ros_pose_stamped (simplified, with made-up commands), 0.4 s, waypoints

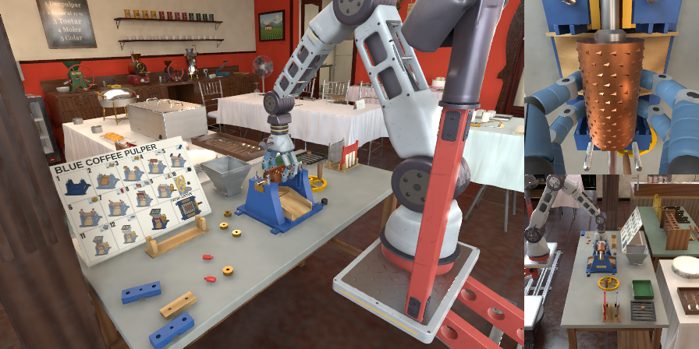R 779 -34 140, -1 0 -100, 100 1 -1, 48, tips 19 -32 146, 18 32 146, -18 31 146, -18 -32 146. Base. Camera 107 699 550, 67 -64 -38, -70 -71 -3
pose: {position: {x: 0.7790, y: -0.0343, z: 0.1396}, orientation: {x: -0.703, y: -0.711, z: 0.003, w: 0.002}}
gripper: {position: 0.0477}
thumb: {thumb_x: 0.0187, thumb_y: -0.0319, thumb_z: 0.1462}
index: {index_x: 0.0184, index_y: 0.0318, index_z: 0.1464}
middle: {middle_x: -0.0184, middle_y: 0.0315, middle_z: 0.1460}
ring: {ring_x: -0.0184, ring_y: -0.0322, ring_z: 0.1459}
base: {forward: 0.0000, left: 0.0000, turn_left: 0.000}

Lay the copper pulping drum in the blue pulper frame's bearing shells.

pose: {position: {x: 0.7795, y: -0.0343, z: 0.1326}, orientation: {x: -0.703, y: -0.711, z: 0.002, w: 0.002}}
gripper: {position: 0.0304}
thumb: {thumb_x: 0.0186, thumb_y: -0.0143, thumb_z: 0.1417}
index: {index_x: 0.0184, index_y: 0.0060, index_z: 0.1390}
middle: {middle_x: -0.0184, middle_y: 0.0063, middle_z: 0.1384}
ring: {ring_x: -0.0184, ring_y: -0.0065, ring_z: 0.1386}
base: {forward: 0.0000, left: 0.0001, turn_left: 0.000}
